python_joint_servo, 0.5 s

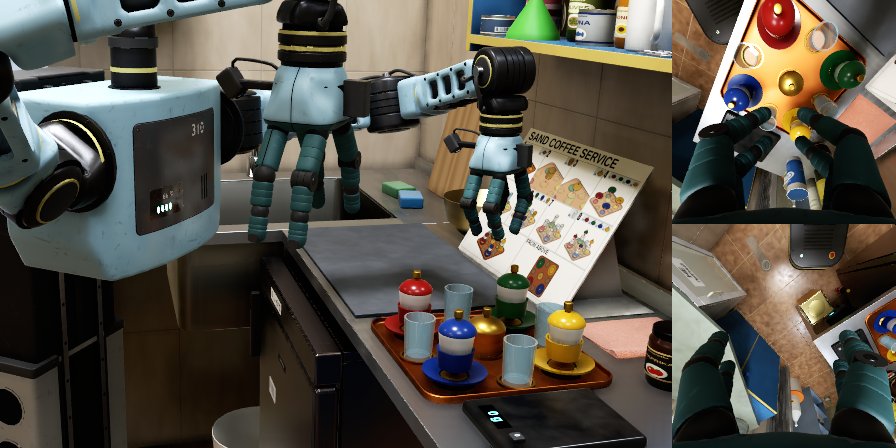R joints 149 52 -123 99 125 -102 -50, 423 -266 334, 0 0 -100, 0 100 0, 112, tips 19 -66 131, 19 66 131, -19 66 131, -19 -66 131. L joints 94 46 -77 92 -88 104 115, 510 222 212, 3 0 -100, 36 93 1, 26, tips 19 21 131, 19 -21 131, -19 -21 131, -19 21 131. Torso joints 735. Base. Camera 710 -939 526, -35 90 -27, 93 37 3
right.servo_j([2.597, 0.913, -2.145, 1.729, 2.182, -1.774, -0.869])
right.gripper.move(0.112)
right.move_thumb(0.019, -0.066, 0.131)
right.move_index(0.019, 0.066, 0.131)
right.move_middle(-0.019, 0.066, 0.131)
right.move_ring(-0.019, -0.066, 0.131)
left.servo_j([1.645, 0.809, -1.345, 1.609, -1.535, 1.821, 2.006])
left.gripper.move(0.026)
left.move_thumb(0.019, 0.021, 0.131)
left.move_index(0.019, -0.021, 0.131)
left.move_middle(-0.019, -0.021, 0.131)
left.move_ring(-0.019, 0.021, 0.131)
torso.move(0.735)
base.move(0.000, 0.000, 0.000)

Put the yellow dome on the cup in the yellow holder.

right.servo_j([2.596, 0.912, -2.145, 1.729, 2.181, -1.773, -0.869])
left.servo_j([1.670, 0.872, -1.366, 1.719, -1.467, 1.837, 2.066])
left.move_thumb(0.019, 0.022, 0.131)
left.move_index(0.019, -0.021, 0.130)
left.move_middle(-0.019, -0.020, 0.131)
left.move_ring(-0.019, 0.020, 0.131)
